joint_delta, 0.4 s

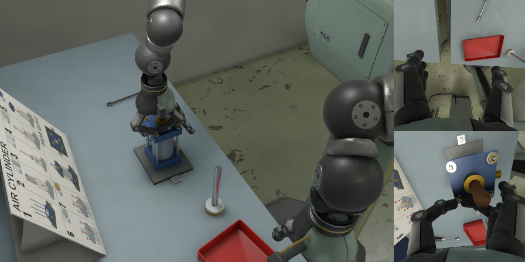R joints 116 22 -125 98 -62 20 -10, 549 -134 157, -1 0 -100, -99 11 1, 5, tips 0 -12 129, 23 80 144, 0 10 131, -23 85 143. L joints -33 139 32 90 -77 39 -148, 536 401 341, 0 0 -100, 0 -100 0, 126, tips 0 76 145, 23 -74 147, 0 -74 147, -23 -74 147. Torso joints 815. Base. Camera 866 606 996, -35 -60 -72, -88 47 4

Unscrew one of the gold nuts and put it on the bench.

R455525571489435466974503t500500500i500501500m500502500r500500500 B500500500
